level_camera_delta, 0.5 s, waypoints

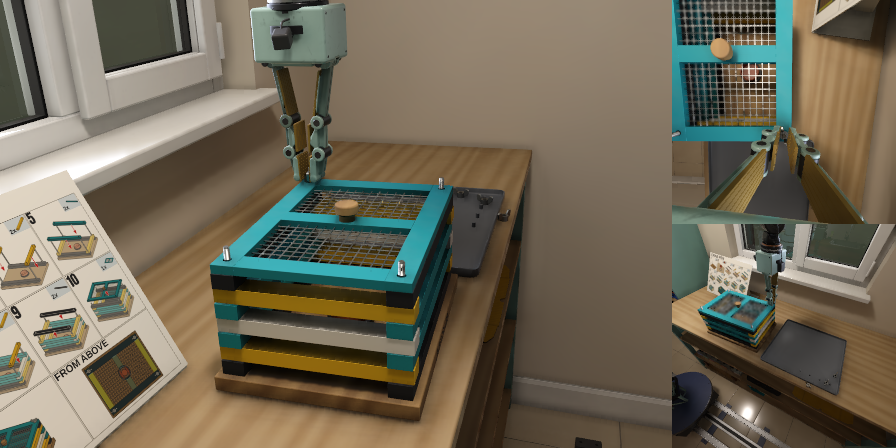R -56 288 985, 0 100 0, -91 0 42, 15. Base. Camera 492, -2 37 93, 100 5 0

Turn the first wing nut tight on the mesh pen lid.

R500500500500594500485 B500500500
